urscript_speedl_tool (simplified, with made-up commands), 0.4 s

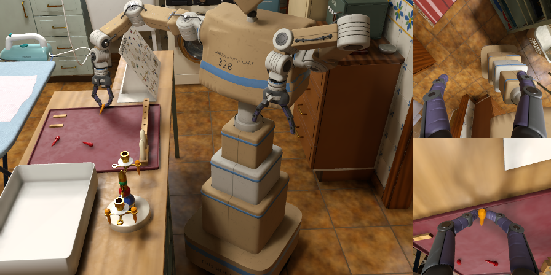R -499 1062 1765, -4 98 -18, 97 0 -23, 11, tips 0 -14 146, 0 14 146. L 221 853 1268, 0 100 0, -84 0 55, 126, tips 0 75 146, 0 -74 147. Base. Camera 1894, -1 58 81, 100 1 0

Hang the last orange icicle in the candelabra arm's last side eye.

right: speedl(in_tool([-0.011, -0.001, -0.054, 0.00, 0.00, 0.00]), a=5)
right: rq_move(255)
right: set_thumb([0.000, 0.000, 0.000])
right: set_index([0.000, 0.000, 0.000])
left: speedl(in_tool([0.000, 0.000, 0.000, 0.00, 0.00, 0.00]), a=5)
left: rq_move(0)
left: set_thumb([0.000, 0.000, 0.000])
left: set_index([0.000, 0.000, 0.000])
set_base([0.000, 0.000, 0.000])
